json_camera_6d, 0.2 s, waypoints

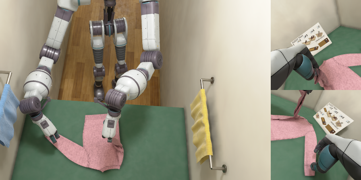R -490 255 1503, -11 44 89, 60 74 -30, 43, tips 21 26 153, 30 90 155, 6 90 155. L -149 244 1368, -11 46 88, 7 -88 47, 0, tips 20 -42 152, 26 -60 154, 7 -57 153. Base. Camera 2385, 11 -45 -88
{"right": {"position": [-0.490, 0.255, 1.503], "rotation": [0.793, -0.500, 0.348, 0.600, 0.743, -0.297], "gripper": 0.043, "thumb": [0.021, 0.026, 0.153], "index": [0.030, 0.090, 0.155], "middle": [0.006, 0.090, 0.155]}, "left": {"position": [-0.149, 0.244, 1.368], "rotation": [-0.991, -0.117, -0.064, 0.074, -0.880, 0.469], "gripper": 0.000, "thumb": [0.020, -0.042, 0.152], "index": [0.026, -0.060, 0.154], "middle": [0.007, -0.057, 0.153]}, "base": [0.000, 0.000, 0.000]}

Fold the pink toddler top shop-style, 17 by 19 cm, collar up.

{"right": {"position": [-0.503, 0.256, 1.501], "rotation": [0.785, -0.508, 0.354, 0.610, 0.732, -0.302], "gripper": 0.043, "thumb": [0.021, 0.026, 0.153], "index": [0.030, 0.090, 0.155], "middle": [0.006, 0.090, 0.154]}, "left": {"position": [-0.148, 0.244, 1.368], "rotation": [-0.991, -0.117, -0.064, 0.074, -0.881, 0.468], "gripper": 0.000, "thumb": [0.024, -0.066, 0.144], "index": [0.029, -0.043, 0.146], "middle": [0.007, -0.052, 0.150]}, "base": [0.000, 0.000, 0.000]}
